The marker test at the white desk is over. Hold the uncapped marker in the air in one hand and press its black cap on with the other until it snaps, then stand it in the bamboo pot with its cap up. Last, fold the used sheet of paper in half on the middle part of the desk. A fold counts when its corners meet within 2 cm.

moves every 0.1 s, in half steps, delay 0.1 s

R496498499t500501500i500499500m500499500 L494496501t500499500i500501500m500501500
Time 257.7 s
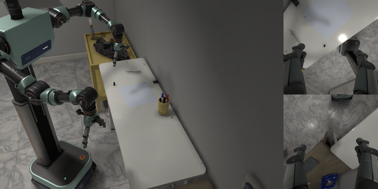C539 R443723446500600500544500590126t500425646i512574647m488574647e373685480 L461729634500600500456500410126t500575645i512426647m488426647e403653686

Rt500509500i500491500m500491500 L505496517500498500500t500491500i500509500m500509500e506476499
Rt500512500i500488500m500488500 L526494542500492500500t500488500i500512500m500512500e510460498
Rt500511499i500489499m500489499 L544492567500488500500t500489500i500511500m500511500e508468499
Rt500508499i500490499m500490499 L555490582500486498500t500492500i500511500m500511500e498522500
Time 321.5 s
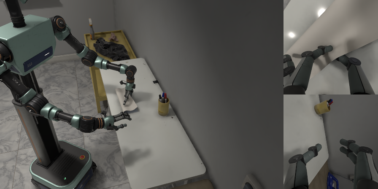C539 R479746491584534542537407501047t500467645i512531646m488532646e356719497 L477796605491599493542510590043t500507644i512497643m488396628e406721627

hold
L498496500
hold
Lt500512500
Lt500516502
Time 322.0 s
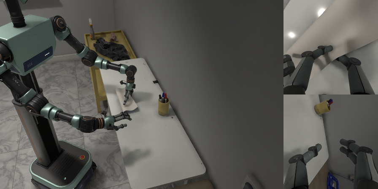C539 R479746491584534542537407501047t500467645i512531646m488532646e356719497 L477796605491599493542510590043t500507644i512497643m488396628e407721627

Lt500527506
Lt500527504
Lt500527502
Lt500527499
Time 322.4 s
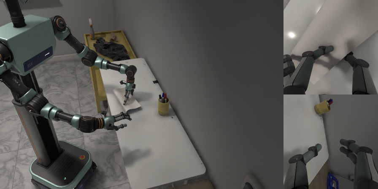C539 R479746491584534542537407501047t500467645i512531646m488532646e356719497 L477796605491599493542510590072t500537649i512499642m488396628e407721627

Lt500522498
Lt500516498
Lt500512498
Lt500510498
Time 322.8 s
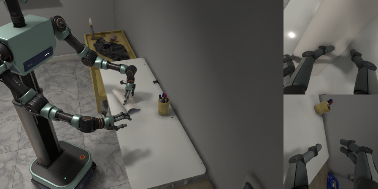C539 R479746491584534542537407501047t500467645i512531646m488532646e356719497 L477796605491599493542510590098t500563647i512499642m488396628e407721627

Lt500509498
hold
Lt500502500
L495498497497496494500
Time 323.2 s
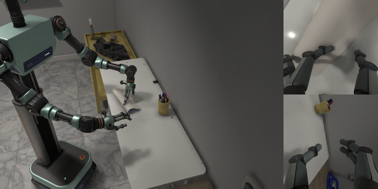C539 R479746491584534542537407501047t500467645i512531646m488532646e356719497 L477796605491599493542510590108t500573645i512499642m488396628e407721627

L491498494493492485500t500499500
L486498490492488477500t500499500
L484498491491486473500t500499500
L484498489489488473500t500499500
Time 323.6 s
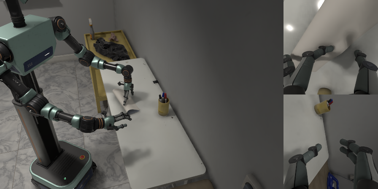C539 R479746491584534542537407501047t500467645i512531646m488532646e356719497 L476796603504599488537509592107t500572646i512499642m488396628e400724632

L486498488489488473500
L488498488490488475500
L486500488490488475500
L488498492493490481500
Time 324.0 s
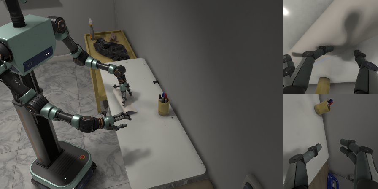C539 R479746491584534542537407501047t500467645i512531646m488532646e356719497 L474796601523596482531510595106t500571646i512499642m488396628e388728639

hold
L498498498499498496500
hold
hold
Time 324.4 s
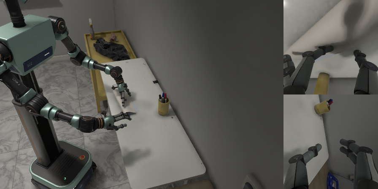C539 R479746491584534542537407501047t500467645i512531646m488532646e356719497 L473796600531593481528510596106t500571646i512499642m488396628e383729641

hold
hold
L495496505500502502500
L492498512503502504500
L490500514503502504500
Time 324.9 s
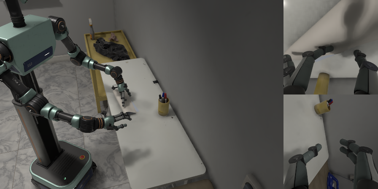C539 R479746491584534542537407501047t500467645i512531646m488532646e356719497 L473796600530593481528510595106t500571646i512499642m488396628e383729641

L492500512503502504500
L493498507
L496498503502500502500
hold
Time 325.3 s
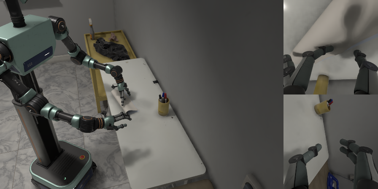C539 R479746491584534542537407501047t500467645i512531646m488532646e356719497 L472797603528594482529509595106t500571646i512499642m488396628e383728643

hold
hold
L504500497509492505500
L509504494518484511500
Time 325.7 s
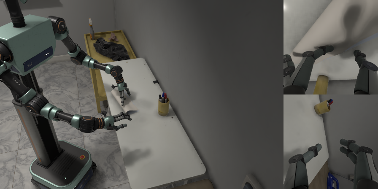C539 R479746491584534542537407501047t500467645i512531646m488532646e356719497 L472797603527595483529509595106t500571646i512499642m488396628e383728642

L508506490525490516500
L505504491528502519500
L501502494530508519500
L499502496530508519500
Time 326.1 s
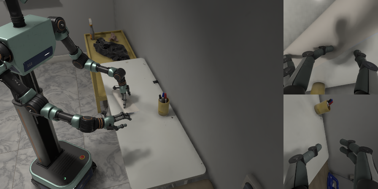C539 R479746491584534542537407501047t500467645i512531646m488532646e356719497 L473798602517599500523496597106t500571646i512499642m488396628e390729630

L499504494528506521500
L501504494526506520500
L499500496516506511500
L498496498505502503500
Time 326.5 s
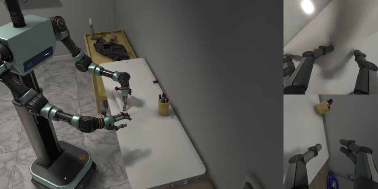C539 R479746491584534542537407501047t500467645i512531646m488532646e356719497 L474800601503598520530480593106t500571646i512499642m488396628e398727617

L496486503494500501500
L497474505486500500500
L499472504484500501500
L498478502486500500500
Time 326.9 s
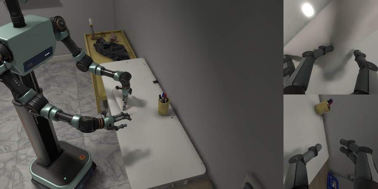C539 R479746490584534542537407501047t500467645i512531646m488532646e356719497 L474797601501599517532483593106t500571646i512499642m488396628e399726618

L500484500490500500500
L498492500
hold
hold
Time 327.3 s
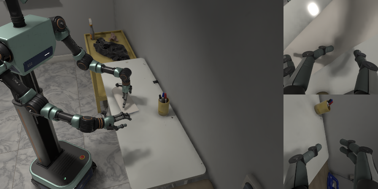C539 R479746491584534542537407501047t500467645i512531646m488532646e356719497 L474794601501600510532490594106t500571646i512499642m488396628e399726623

hold
L491496528500512500500
L483496554500522500500
L479500567504526499500
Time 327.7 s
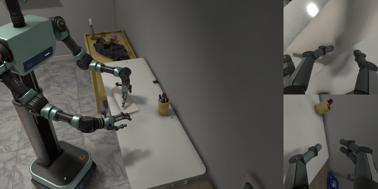C539 R479746490584534542537407501047t500467645i512531646m488532646e356719497 L473794605501599510537490592106t500571646i512499642m488396628e398727624

L480508560510524498500
L488520535519516495500
L494528509525506494500
L497520494517500495500
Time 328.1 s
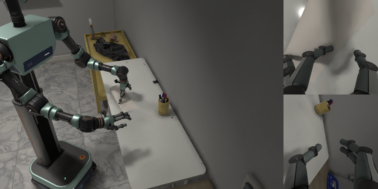C539 R479746491584534542537407501047t500467645i512531646m488532646e356719497 L470797615505598519550481585106t500571646i512499642m488396628e393728632

L499502496
L498488502492500501500
L497480505483500505500
L499476506481500505500
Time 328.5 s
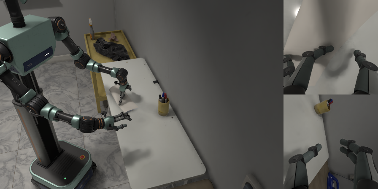C539 R479746490584534542537407501047t500467645i512531646m488532646e356719497 L470797615505598518550482585106t500571646i512499642m488396628e393728631

L498478502483500505500
L498486500
L498492498496500501500
hold
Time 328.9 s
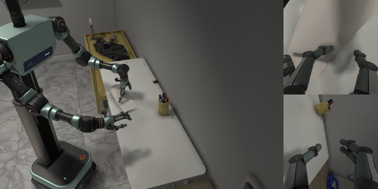C539 R479746491584534542537407501047t500467645i512531646m488532646e356719497 L470794615503599510550490586106t500571646i512499642m488396628e394726636

hold
hold
hold
hold
hold
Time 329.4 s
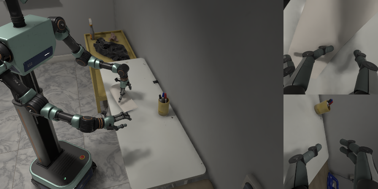C539 R479746491584534542537407501047t500467645i512531646m488532646e356719497 L470794615503599510550490586106t500571646i512499642m488396628e394726636

L485478519506496499500
L471462542511494496500
L459468566513492496500
L453488577512492498500
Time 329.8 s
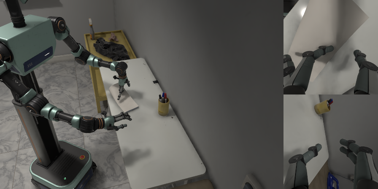C539 R479746490584534542537407501047t500467645i512531646m488532646e356719497 L466789621504599515547485587106t500571646i512499642m488396628e391726640

L462516560510494498500
L476538537510496498500
L490546512508498499500
L498540500506500499500
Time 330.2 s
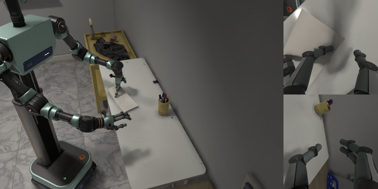C539 R479746491584534542537407501047t500467645i512531646m488532646e356719497 L460794633504597523543478587106t500571646i512499642m488396628e384725650

L497522496
L496504499
L496482503496500501500
L497468505492500501500
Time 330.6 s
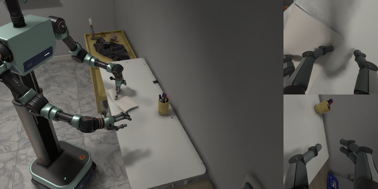C539 R479746490584534542537407501047t500467645i512531646m488532646e357719497 L460798632504597524544477587106t500571646i512499642m488396628e384726646

L498464502490500502500
L500468500492500501500
L500480500496500501500
hold
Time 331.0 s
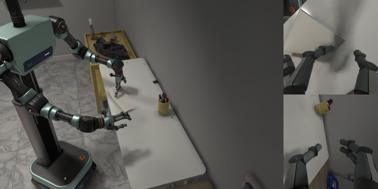C539 R479746491584534542537407501047t500467645i512531646m488532646e356719497 L460792633504598518544482588106t500571646i512499642m488396628e385723652

hold
hold
hold
L475486519502496500500
L450478541504492499500
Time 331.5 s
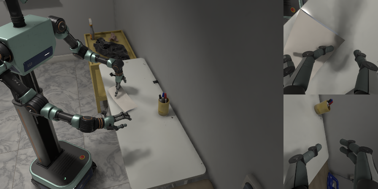C539 R479746491584534542537407501047t500467645i512531646m488532646e356719497 L460791633503598518544483588106t500571646i512499642m488396628e385723653

L431482559504490497500
L426494564504492497500
L442516549504494499500
L464536529506496501500
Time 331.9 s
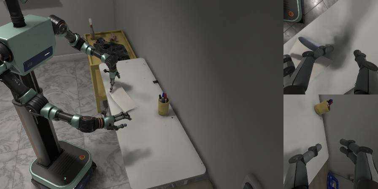C539 R479746491584534542537407501047t500467645i512531646m488532646e356719497 L446789645503598521538479590106t500571646i512499642m488396628e378713670

L486544511506498501500
L496542501506500499500
L497524496
L500506498
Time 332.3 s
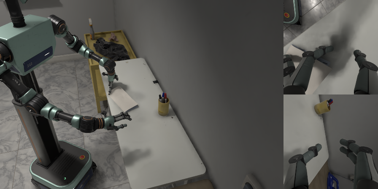C539 R479746490584534542537407501047t500467645i512531646m488532646e357719496 L444798648503597525537476590106t500571646i512499642m488396628e374716667

L520500497
L543498490
L558498484
L564496483504500499500
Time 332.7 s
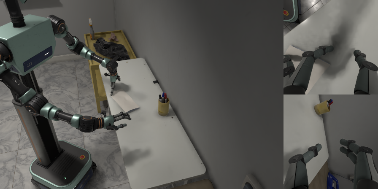C539 R479746491584534542537407501047t500467645i512531646m488532646e357719497 L450799646503597524537476590106t500571646i512499642m488395627e376719663

L562496483m500501501
L558496484
L552496487
L543496488
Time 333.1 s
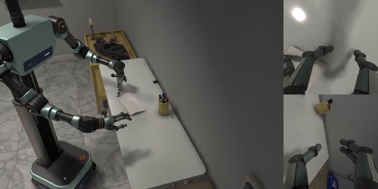C539 R479746491584534542537407501047t500467645i512531646m488532646e357719497 L463798643503597525537475590106t500571646i512499642m488395627e386722653

L523496494
hold
hold
hold
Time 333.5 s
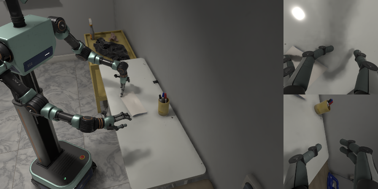C539 R479746491584534542537407501047t500467645i512531646m488532646e356719497 L468798642503597526537475590106t500571646i512499642m488396627e391723648

L498496498502500500500
L498486500498500500500
L498466502490500500500
L491444506484500501500
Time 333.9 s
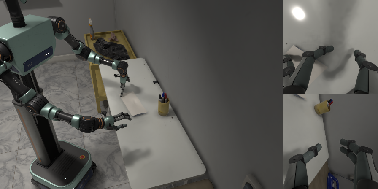C539 R479746491584534542537407501047t500467645i512531646m488532646e356719497 L468796642503597524537476590106t500571646i512499642m488396628e391723648

L479428508486500502500
L471422507490500502500
L467420508494500501500
L468430506496500501500
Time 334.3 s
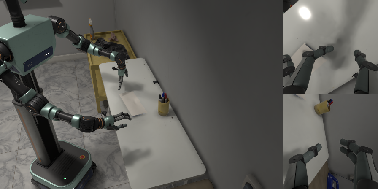C539 R479746491584534542537407501047t500467645i512531646m488532646e356719497 L464782643503599516537485592106t500571646i512499642m488396628e390715663

L474446503
L484464501
L492482501498500502500
hold
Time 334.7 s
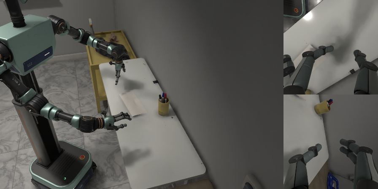C539 R479746491584534542537407501047t500467645i512531646m488532646e356719496 L460772644502599515537486592106t500571646i512499642m488396628e390704674

hold
hold
L496498499t500501501i500487504m500506506
Lm500514511
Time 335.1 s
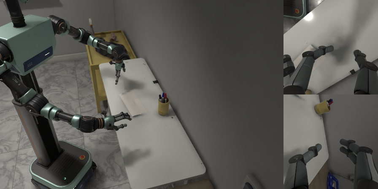C539 R479746491584534542537407501047t500467645i512531646m488532646e356719496 L460772644501599514537487592106t500571646i512499642m488396628e390703675

Lt500502500i500482506m500517512
Lt500504499i500482505m500517511
Lt500503499i500481504m500515508
Li500481502m500513506
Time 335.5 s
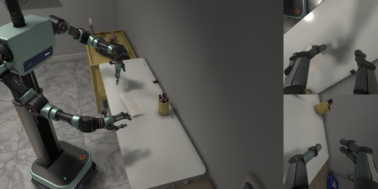C539 R479746491584534542537407501047t500467645i512531646m488532646e356719497 L459772644501599514537487592111t500574646i512478649m488415642e390703675

Li500481502
Li500480500
Li500480499
Li500480498
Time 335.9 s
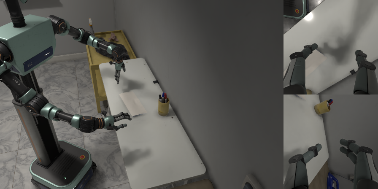C539 R479746491584534542537407501047t500467645i512531646m488532646e356719497 L460772644501599514537487592118t500575646i512454651m488425646e390703675

Li500483497
Li500486497
Li500489498
Li500492498
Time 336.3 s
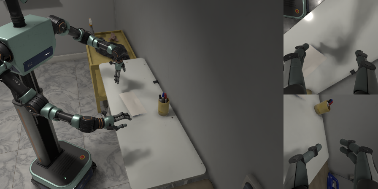C539 R479746491584534542537407501047t500467645i512531646m488532646e356719497 L460772644501599514537487592126t500575645i512434648m488425646e390703675

Li500494498
Li500497499
hold
Li500499500
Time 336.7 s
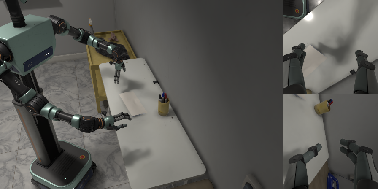C539 R479746491584534542537407501047t500467645i512531646m488532646e356719497 L460772644501599514537487592126t500575645i512427646m488425646e390703675

hold
hold
hold
hold
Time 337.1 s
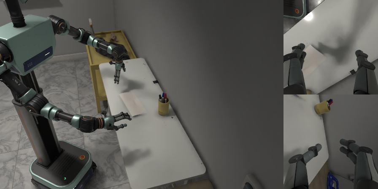C539 R479746491584534542537407501047t500467645i512531646m488532646e356719497 L460772644501599514537487592126t500575645i512426646m488425646e390703675

hold
hold
hold
hold
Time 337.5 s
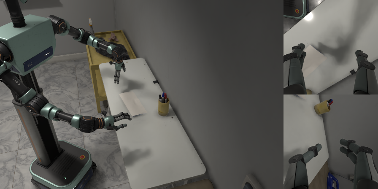C539 R479746491584534542537407501047t500467645i512531646m488532646e356719497 L460772644501599514537487592126t500575645i512426646m488425646e390703675

done
